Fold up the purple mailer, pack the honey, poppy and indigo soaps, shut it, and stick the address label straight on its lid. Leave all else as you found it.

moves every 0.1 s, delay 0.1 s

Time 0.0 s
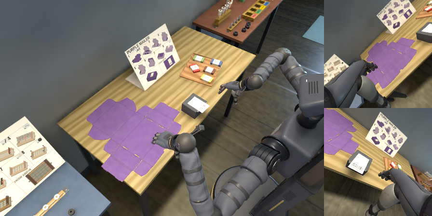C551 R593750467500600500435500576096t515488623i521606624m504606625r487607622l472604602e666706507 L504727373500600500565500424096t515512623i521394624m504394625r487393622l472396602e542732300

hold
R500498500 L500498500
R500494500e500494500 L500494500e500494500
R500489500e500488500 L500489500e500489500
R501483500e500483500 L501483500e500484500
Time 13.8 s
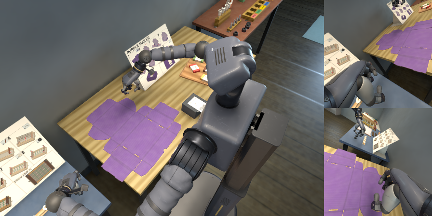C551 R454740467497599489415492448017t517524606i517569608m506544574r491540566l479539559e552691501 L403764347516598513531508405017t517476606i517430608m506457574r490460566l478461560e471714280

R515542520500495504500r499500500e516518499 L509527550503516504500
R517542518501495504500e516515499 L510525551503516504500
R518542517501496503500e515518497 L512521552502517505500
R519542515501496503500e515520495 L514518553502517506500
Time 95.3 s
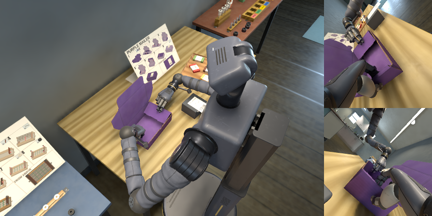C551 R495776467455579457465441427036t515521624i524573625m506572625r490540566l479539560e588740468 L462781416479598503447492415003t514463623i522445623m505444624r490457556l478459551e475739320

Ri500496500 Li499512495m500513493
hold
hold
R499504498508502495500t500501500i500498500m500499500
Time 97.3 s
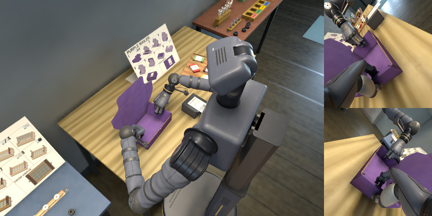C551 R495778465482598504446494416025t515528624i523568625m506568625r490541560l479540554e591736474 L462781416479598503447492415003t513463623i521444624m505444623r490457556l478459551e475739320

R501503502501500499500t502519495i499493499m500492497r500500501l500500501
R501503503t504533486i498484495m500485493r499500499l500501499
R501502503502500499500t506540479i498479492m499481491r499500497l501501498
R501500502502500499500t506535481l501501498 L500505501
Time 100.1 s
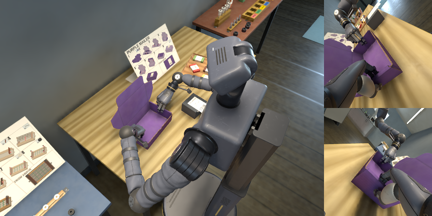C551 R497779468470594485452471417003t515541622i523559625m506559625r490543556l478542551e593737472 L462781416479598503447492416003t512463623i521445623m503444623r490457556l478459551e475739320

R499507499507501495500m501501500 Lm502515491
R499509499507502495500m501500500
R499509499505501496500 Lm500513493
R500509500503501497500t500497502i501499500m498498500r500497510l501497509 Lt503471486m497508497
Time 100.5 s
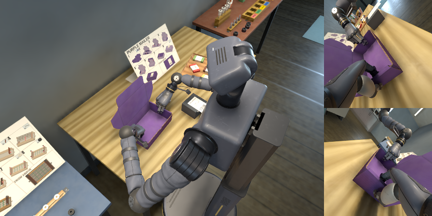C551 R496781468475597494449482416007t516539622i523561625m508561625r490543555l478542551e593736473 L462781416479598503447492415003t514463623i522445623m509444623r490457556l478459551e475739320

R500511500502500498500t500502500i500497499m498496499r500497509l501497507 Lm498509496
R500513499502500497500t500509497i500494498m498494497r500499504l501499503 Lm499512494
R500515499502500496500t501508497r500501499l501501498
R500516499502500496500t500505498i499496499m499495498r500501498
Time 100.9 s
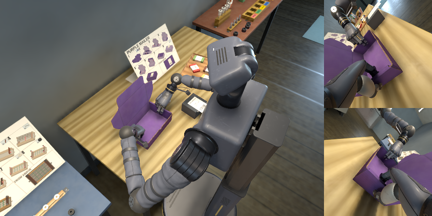C551 R496781467476597498448486416006t516539623i523560625m507560625r490540560l479539557e593736473 L462781416479598503448492415003t513462622i521444624m507444623r490457556l478459551e475739320

R501516499t500504499m500496499r500501499l500501498
Rt500505499r499501499l500500498
Rt500506498r499501499l500500498
hold
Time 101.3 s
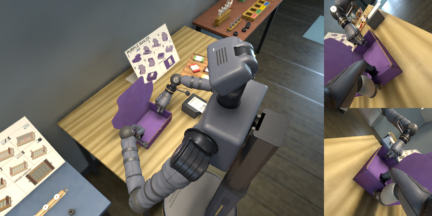C551 R496781467477597500448488416005t516538623i523559624m507558624r490542557l479540554e593736473 L462781416479598503448492415003t513462622i521444624m506444623r490457556l478459551e475739320

Rt500505499i500499500m499498499l500501498 L500505500500500499500t503478491i499509497m500510495
L499505499503501497500t501492498i500503499m500504499
Rt500506499i500498499m499497499 L498504497506503494500t500501500i500499500m500499500
Rl500501499 L498503497508504493500
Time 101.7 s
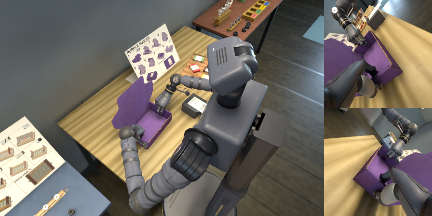C551 R496781467477597501448488416006t516538623i523559625m506558624r490543555l478541552e593736474 L462781416481598506447495415004t513463623i521444624m506443624r490457556l478459551e475739319

Rt500505499m500498500 L497503496509503492500
Rt500504499i500499500 L497503496509503492500
L496503496508503493500t503500501i502498501m500500501r500503510l501502509
Rt500503499i500499500m500499499 L497506497t503495499i502501499m500502499r500503508l501502507
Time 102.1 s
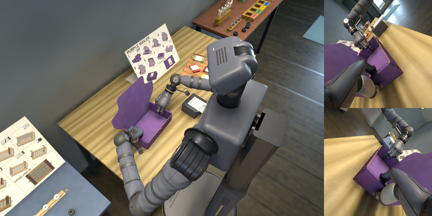C551 R496781467477597501448488416006t516538623i523559624m506558625r490543555l478542551e593736474 L462781416492598520443512419008t512464623i521441624m506441624r490456556l478459551e476739315

Rt500502500r500499501l501499501 L498509498500500499500t503489497i501504499m500506498r500501503l501500503
Rt500501500i500500501m500499500r500499502 L500512500497500500500t501503501i501500500m500499500r500501505l500500502
Rt500503500i500499500m500499500l501499502 L500514501496500500500t500506502i500500501m500499500
Rt500503500 L501516500496500500500t500507502i500499501
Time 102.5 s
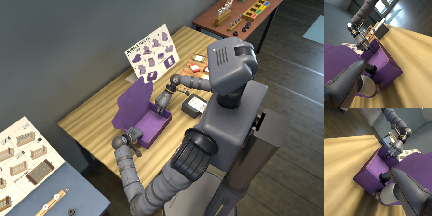C551 R496781467477597501448488416007t516537623i523559625m506558624r490543555l478541551e592736474 L462781415493597524442516420007t515462623i524440625m506440625r490459561l479460557e477739314

Rt500501500i500500499r500499503 L501518500495500499500t500503501
Ri500501500m500501500r500499504l501500502 L501518499r500500505l501500501
Rt500499500r500499505l501499502 Lt500499500
Ri500501500r500499505l501499503 Lr500500506
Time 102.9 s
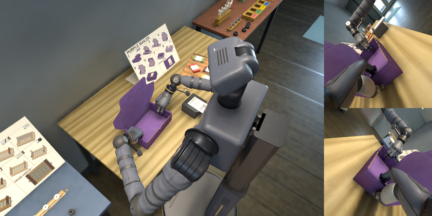C551 R496781467477597501447488416007t516537624i523559625m506559625r490542556l478541553e593736473 L462781416492597523442514419014t515468625i524439626m506439625r490461562l478461559e477739314

Rt500499500i500501500r500499505 L501518499496500498500r500500507
Rr500499506l500500502
Rt500501500i500499500m500499500 Lr500499508
Rt500502500r500500503 L501517499495501498500t500504500i500497500m500496500r500499508
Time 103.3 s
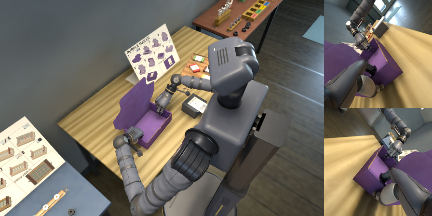C551 R496781467476597501447488416010t515535624i524561625m506560625r490541558l478540556e593736473 L462781416491597523443514419013t515467625i524439626m506439625r490461562l479461560e477739314

R501512499501501495500t499493502i501507502m500508502r500500502l501500501 L501515500494500499500t500512500i500488500m500488500r500499509
R501510499503502494500t499475502i501524502m500522502r500501505l501500502 L501512501492500500500t500520500i500480500m500480501
R501507499504501494500t500464500i500532500m500530501r500500507l500500502 L501509501491500501500t500517500i500483500r499498509
R500505500504501494500t500470499i499526499m500527499l500500502 L501506502492499501500m500490500
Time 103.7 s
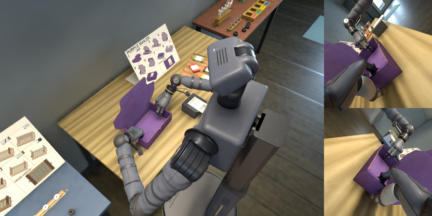C551 R496781467479598504445492417040t515521626i525576627m506575627r491541559l479540558e593736473 L461781415489598519443510418043t515482625i524424626m506423626r491462564l479461560e476739315

R500502500504502494500i499514498m500516498r499500506 L501503504492499501500r499497509
R500498500504502495500t500494499r499500507 L501499503493500502500r500497507
R499484500r499500505l501499501 L501486502r500497506
R500468501r500500504 L501472501497500499500r500497504
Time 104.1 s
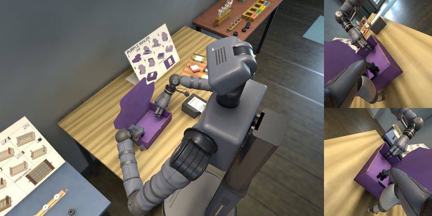C551 R497780467485598510443500418083t515498625i524596625m506596625r490540566l478540559e593736474 L462779416485598511444501417056t515488625i524418626m506417626r490459571l479461560e474738317

R503460505498501500500r501500500 L504465504498500498500r500501496
R509462512494503502500r500500499 L511468510497499497500r500503495
R520473530486507505500r500500498e524490504 L523481523496497493500r500503495
R529486546478510507500e533492497 L532497533494496491500r500501497
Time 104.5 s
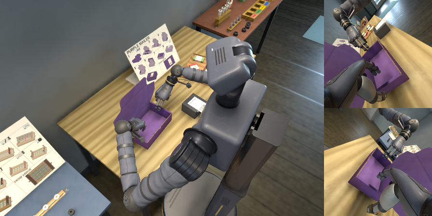C551 R499763470483599505441494420084t515498624i524596625m506596625r490540567l479539560e594731479 L465766419489599507445500416056t515488625i524418626m506417626r490460569l479461560e470736321

R530491553474512509500e527495495 L532509535494496492500
R522490552474513510500 L528515533496497494500
R500486546475512510500 L522520528r500499499
R477482539475510510500 L517523524
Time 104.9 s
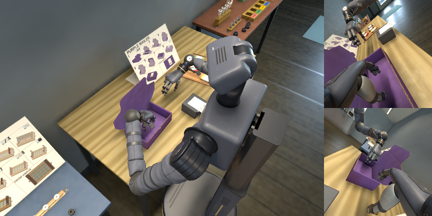C551 R509758491468591473431458441084t515498624i524596625m506596625r490540566l479539560e604729478 L479770433500600499449499414056t515488625i524418626m506417626r490460567l479461560e474739337

R462479533476509510500 L515524523
R455479529477509509500 L515524523
R453480522478506508500 L516524523
R455483512480502506500 L516523522
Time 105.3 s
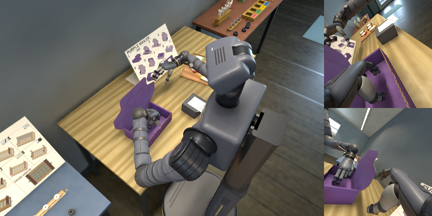C551 R492748504451570448434431470084t515498624i524596625m506596625r490540566l479539560e585731481 L485780443500600499449500414056t515488625i524418626m506417626r490460566l479461560e479741346

R461491491486495502500 L512518517
R469500472492488499500 L507515510
R476504465496485497500 L504513504
R480503467497486497500 L502511501
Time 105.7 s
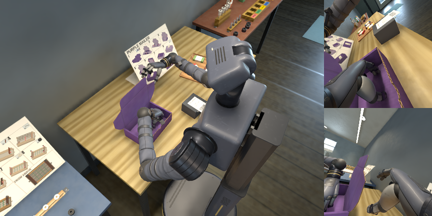C551 R477745498456557431438425477084t515498624i524596625m506596625r490540566l479539560e564729482 L490787450500600500449500414055t515488625i524419626m506418625r490460566l479461560e483742352

R487503479498491498500 L500512499
R494503492499496499500 L500513498t501499500i500496500
R498502500
Lt501498500i500495500
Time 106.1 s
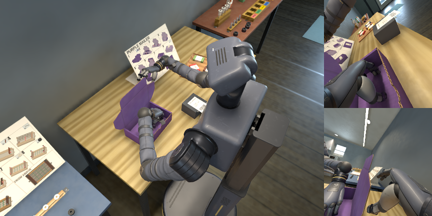C551 R472745489466557425439426472084t515498624i524596625m506596625r490540566l479539560e556727481 L490788450500600501449501414055t514490624i524421625m506418625r490460566l479461560e484741353

hold
Li500494500
Lt501497500i500494500
hold
R499502503
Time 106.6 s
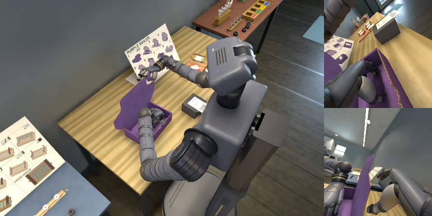C551 R472745489466557425439426472084t515498624i524596625m506596625r490540566l479539560e556727481 L490788450500600501449501414057t515490624i524417625m506418625r490460566l479461560e484742353

R499502504 Lt501496501m500498501
hold
Lt502496501
L500513498499500499500i500501500m500497500
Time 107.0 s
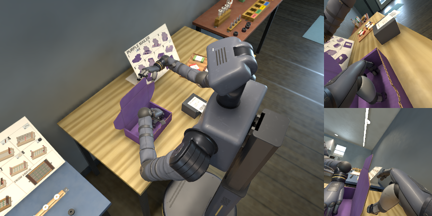C551 R472745490466557425439426472084t515498624i524596625m506596625r490540566l479539560e555727481 L490788451499600501449500414059t515490624i524415625m506419625r490460566l479461560e484742353

Lt501496500m500499500
R503502499498498497500 Lt501491500i500504500m500503500r500500498l500500498
R513502493494494491500 Lt501486499i500506500m500505499r500500497
R519504489489492485500 Li500506500r500500497l501500497
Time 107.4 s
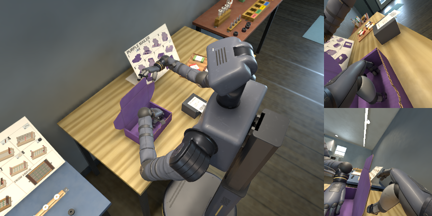C551 R474745489469556423437427472084t515498624i524596625m506596625r490540566l479539560e555727481 L490788451500600501449500414058t515490624i524416625m507419625r490460565l479461559e484741353

R516508488485495480500 Lt501487499r500500497
R510512488483499476500e510506497 Lt501490499i500504500m500499500r500500497l501500498
R504513487482500474500t504499500e507505496 Lt501494500m500497501r500500497l500500498
R497511485484500477500t505498500e503506494 Lt500498500r500500497l500500498
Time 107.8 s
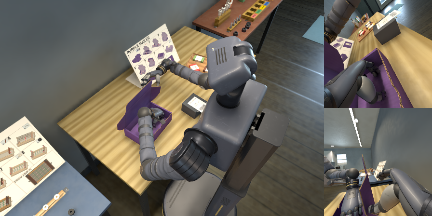C551 R481748483490543410419444482083t511498624i524596625m506596625r490540566l479539560e559729480 L490788451500600500449500414050t515485624i524417625m507423624r490460562l479461556e484741353

R489506479489500485500t506498500 Lt500499501m500497501r500499498l500499499
R482501476495501493500 Lt500500501i500502500m500497500r500499500l500499500
R476499476t505501501 Lm500496500r499499501l500500501
R476498481t503503501 Lt500501500r499500502l500500502
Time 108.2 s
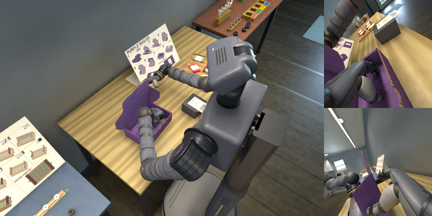C551 R476749474497532405410459489088t516493624i524596625m506596625r490540566l479539560e559732477 L490788451500600500449500414051t515486624i524417625m507423625r490459560l479460554e484741353

R485499490t502505501 Li500501500r500500502
Rt501506501 Lr500500502l500501502
Rt501507501 Lt500502501r500500502
R501500505t500507501 Lm500496501
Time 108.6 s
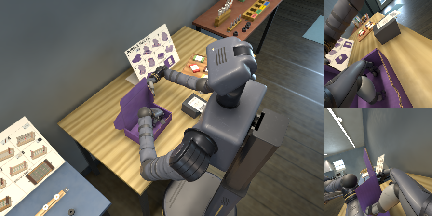C551 R472749470497533406410459489087t517494624i524596625m506596625r490540566l479539560e556733475 L490788451500600500449501414051t515486623i524417625m506422624r490459563l478461557e484741353

R507498513501500503500 Lr500500501l501500501
R512497520503500505500t500506501
R515497522504500505500 Lr500500501
R515495523506501507500
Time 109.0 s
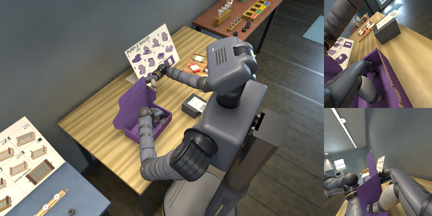C551 R475748475495535407412454488083t516499625i524596625m506596625r490540566l479539560e557732477 L490788451500600500450500414051t515485624i524417625m506422625r490459564l479461558e484741353

R512491523510504513500t499502500
R508490519511506515500t499498500
R504493512507504510500t499496499
R501498506503502505500
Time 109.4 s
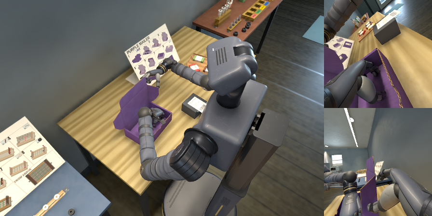C551 R480744484482546413420441486081t516500625i524596625m506596625r490540566l479539560e563731480 L490788451500600500450500414051t515485624i524417625m506422625r490459564l479461558e484741353

hold
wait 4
R498501501
R498501500
hold
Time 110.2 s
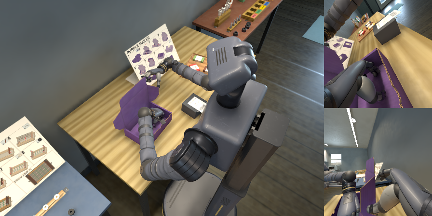C551 R480744484480546414422440485084t515497624i524596625m506596625r490540566l479539560e564731480 L490788451500600500450500414051t515485624i524417625m506422625r490459564l479461558e484741353

R499501501
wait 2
Rt500499500i500501500
Rt500497500i499504500m499502500r500499509l500500502
Rt500493500i498506500m499506500r499508535l501499520
Rt500492499i498505500m498508500r495539553l498518543
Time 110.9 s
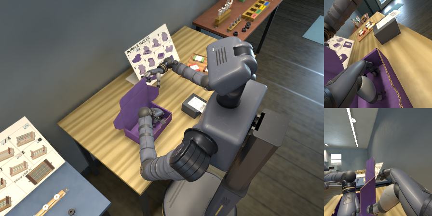C551 R480744484480546414422440485086t515496624i523598625m506597625r490539569l479539560e564731479 L490788451500600500450500414051t515485624i524417625m506422625r490459564l479461558e484741353

Ri499505499m498507500r498558543l493553542
Ri499503499r499548518l491562520
Rr501530500l495540500
Rm500501500r500515498l500515495
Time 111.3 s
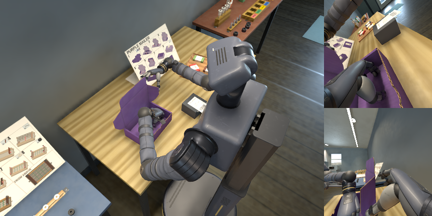C551 R480744484480546414422440485096t515488623i521605624m504605625r487591624l473586609e564731479 L490788451500600500450500414051t515485624i524417625m506422625r490459564l479461558e484741353

Rl501508496
hold
hold
hold
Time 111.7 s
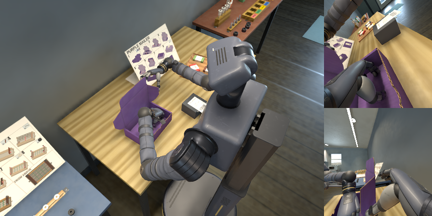C551 R480744484480546414422440485096t515488623i521606624m504606625r487606622l472603603e564731479 L490788451500600500450500414051t515485624i524417625m506422625r490459564l479461558e484741353

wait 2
R502501505t500502501i500499501m500499500l500499500 L499512496
R515501522499502499500t500514501i500486501m500491500r500491499l500493504 L498507495l500500501
R529501539500504499500t500516501i500484501m500488500r500489499l500490505 L498501494t500504500i500500501m500495500r500500501
R537502539507504499500t500512501i500488500m500488500r500489499l500490504e526488517 L497495493t500507500i500499500m500495500l500500501
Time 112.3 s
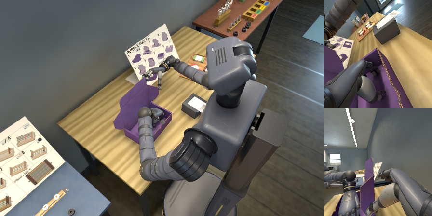C551 R484744490479546414421440487088t515495624i521596626m504601625r487600622l472598605e565730481 L490788450500600500449500414050t515484624i524417625m506420625r490459565l479461559e484742353

R539502527515502500500t500505500m500489500r500495500l500496502 L497489494i500499500r500500501l500500501
R537503509523501499500i500497500m500495500r500494500l500496501 L498484494
R534505496529500499500t500501498m500496500r500494500l500498501 L496483492
R532506491531499499500t500501500i500495500m500497500r500496500 L493481489
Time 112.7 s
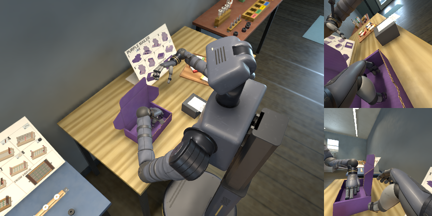C551 R500746500477567430420446475070t515504625i521588625m504589625r487591621l472590609e580727486 L489783448500600500449500414060t514490624i524416625m506416625r490459566l479461560e482741351

R531507491531499498500t501514500i500491500m500494499 L491480487e494499491
R533507493531501498500t500505500i500498500m500499500 L490479485
R535507496529503498500t500498499i500504500m500502500 L490480484
R538507509522512496500 L490479485
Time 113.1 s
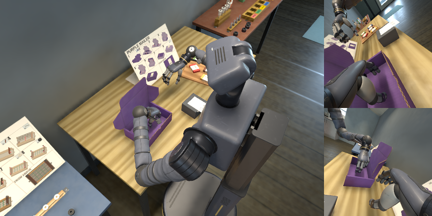C551 R515750499479592468418466454057t515512625i521583625m504585625r487588621l472590609e603724484 L485774442500600500449500414060t514491624i524416625m506416625r490459566l479461560e479741346

R540507523513522495500t500496500 L489479485
R538506533505527496500 L488481484
R535505537499530496500 L488483483501500500500
R533505538497531496500 L487486481502499499500
